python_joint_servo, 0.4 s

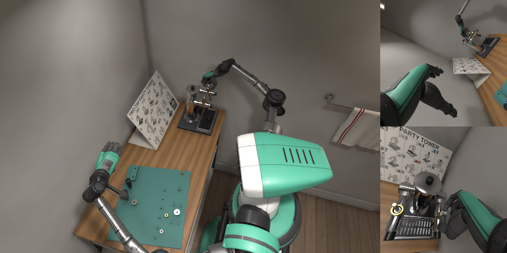R joints 69 98 -58 69 104 -65 -8, 409 -683 1025, -2 16 -99, 94 -33 -8, 4, tips 18 33 107, 18 58 108, 6 44 63, -10 43 57, -22 42 51. L joints 89 30 -57 66 122 -60 -76, 642 29 1161, 42 -50 -76, 14 86 -49, 96, tips 15 12 123, 21 -106 124, 4 -106 125, -13 -107 122, -28 -104 102. Torso joints 250. Base. Camera 169 502 2084, 18 -62 -76, -95 -30 2
right.servo_j([1.208, 1.712, -1.009, 1.199, 1.820, -1.130, -0.135])
right.gripper.move(0.004)
right.move_thumb(0.018, 0.033, 0.107)
right.move_index(0.018, 0.058, 0.108)
right.move_middle(0.006, 0.044, 0.063)
right.move_ring(-0.010, 0.043, 0.057)
right.move_little(-0.022, 0.042, 0.051)
left.servo_j([1.548, 0.525, -0.997, 1.151, 2.122, -1.046, -1.320])
left.gripper.move(0.096)
left.move_thumb(0.015, 0.012, 0.123)
left.move_index(0.021, -0.106, 0.124)
left.move_middle(0.004, -0.106, 0.125)
left.move_ring(-0.013, -0.107, 0.122)
left.move_little(-0.028, -0.104, 0.102)
torso.move(0.250)
base.move(0.000, 0.000, 0.000)

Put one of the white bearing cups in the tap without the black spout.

right.servo_j([1.207, 1.704, -1.008, 1.185, 1.820, -1.131, -0.143])
right.gripper.move(0.000)
right.move_thumb(0.018, 0.036, 0.105)
right.move_index(0.019, 0.054, 0.106)
right.move_middle(0.006, 0.045, 0.063)
right.move_little(-0.021, 0.041, 0.052)
left.servo_j([1.549, 0.524, -0.998, 1.149, 2.121, -1.046, -1.320])
